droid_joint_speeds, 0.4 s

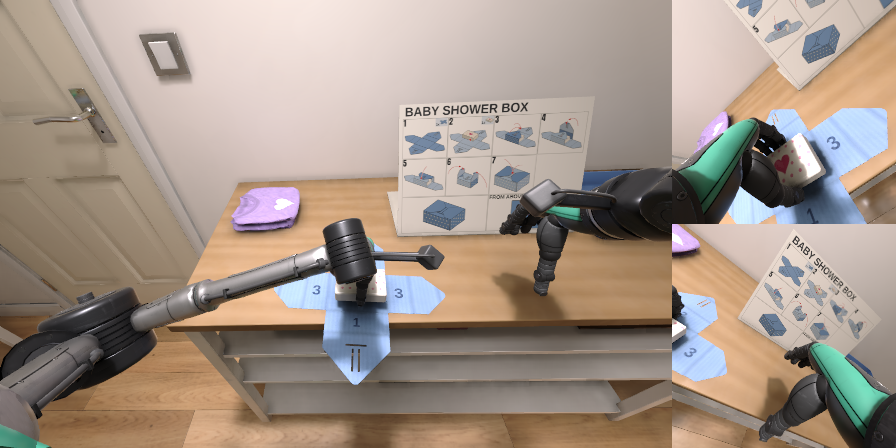R joints 55 53 -37 126 49 -88 43, 502 -177 148, 1 0 -100, 99 15 0, 96, tips 15 -12 123, 21 106 124, 4 106 125, -13 107 122, -28 104 102. L joints 54 34 -60 120 20 -97 71, 485 69 38, 0 0 -100, -99 -15 0, 58, tips 15 -2 124, 21 -75 126, 4 -75 125, -12 -75 121, -28 -74 109. Torso joints 196. Base. Camera 168 22 469, 72 21 -66, 24 -97 -5

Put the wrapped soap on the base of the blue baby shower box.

[0.00, 0.00, 0.00, 0.00, 0.00, 0.00, 0.00, 0.00, 0.000, 0.000, 0.000, 0.000, 0.000, 0.000, 0.000, 0.000, 0.000, 0.000, 0.000, 0.000, 0.000, 0.000, 0.000, -0.03, 0.00, -0.02, -0.02, -0.04, 0.04, 0.01, 0.55, 0.000, 0.000, 0.000, 0.000, 0.000, 0.000, 0.000, 0.000, 0.000, 0.000, 0.000, 0.000, 0.000, 0.000, 0.000, 0.000, 0.000, 0.000, 0.000]
